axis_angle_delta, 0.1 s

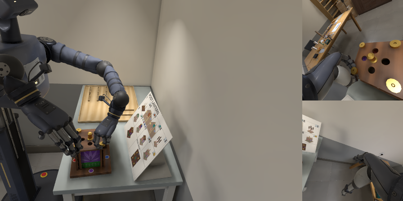R 400 -420 417, 0 0 -100, 97 -26 0, 96, tips 15 -12 123, 21 106 124, 4 106 125, -13 107 122, -28 104 102. L 456 -149 170, 1 1 -100, 52 86 1, 25, tips 17 -27 124, 23 -67 125, 6 -68 125, -10 -42 57, -22 -42 51. Base. Camera 615 -836 817, 5 87 -50, 99 1 11

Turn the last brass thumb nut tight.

right position: -0.1 -0.1 0.0; thumb: 0.0 0.0 0.0
left position: -0.2 -0.1 0.1; rotation: -0.02 0.01 1.00 21.5; gripper: 2.6; thumb: 0.0 0.1 0.0; index: 0.0 -0.1 0.0; middle: 0.0 -0.1 0.0; ring: 0.0 0.1 0.2; little: 0.0 0.1 0.1
base: 0.0 0.0 0.0
